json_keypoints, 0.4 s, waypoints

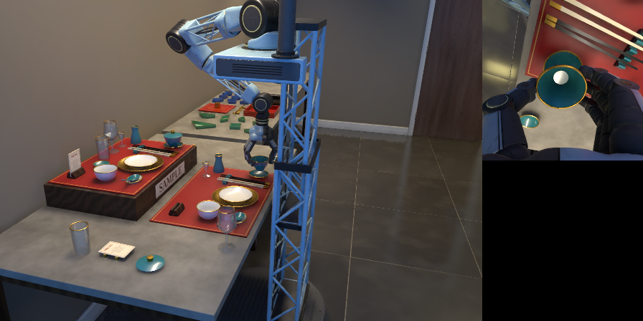R 119 -267 90, 2 0 -100, 94 33 2, 76, tips 0 -53 176, 30 36 178, 0 46 178, -30 38 178. Base. Camera -301 1575 826, 25 -90 -37, -96 -27 2
{"arm": {"points": [116.6, -267.0, 209.9, 73.7, -282.5, 89.1, 163.8, -250.7, 90.8], "thumb": [0.0, -52.5, 175.5], "index": [30.3, 36.3, 177.6], "middle": [0.0, 46.3, 178.5], "ring": [-30.3, 38.5, 177.6]}, "base": [0.0, 0.0, 0.000]}

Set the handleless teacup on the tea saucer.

{"arm": {"points": [118.1, -257.4, 186.2, 82.7, -269.8, 65.2, 158.8, -242.9, 67.2], "thumb": [0.0, -41.2, 174.8], "index": [30.3, 33.4, 176.9], "middle": [0.0, 34.2, 177.2], "ring": [-30.3, 32.6, 176.6]}}
